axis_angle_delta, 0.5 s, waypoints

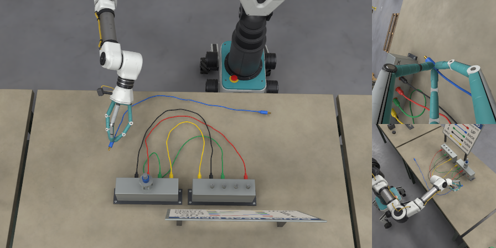R 650 -565 83, 71 -22 -66, -64 18 -75, 3, tips 0 -7 198, 6 5 200, -7 5 199. Base. Camera 1354 -315 1703, -43 1 -90, -2 100 2

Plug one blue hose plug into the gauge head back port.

position: 9.0 4.8 -2.6; rotation: 0.04 -0.05 1.00 16.7; gripper: 0.7; thumb: 0.0 1.2 -0.5; index: -1.7 -1.2 -0.9; middle: 1.8 -1.2 -0.8
base: 0.0 0.0 0.0
